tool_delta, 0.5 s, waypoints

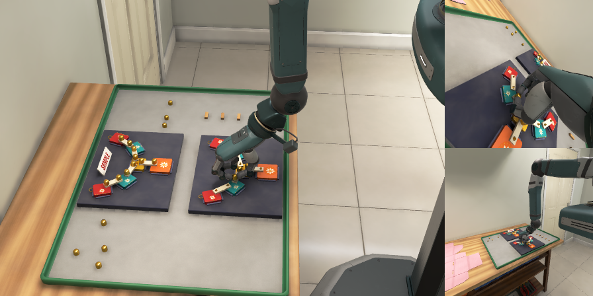R 19 911 941, 0 100 0, -99 0 -11, 1, tips 17 34 106, 18 58 107, 6 43 69. Base. Camera 945, -1 66 75, 100 1 0

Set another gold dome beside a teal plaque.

R501501499500500500499t500501500i500498499m500500500
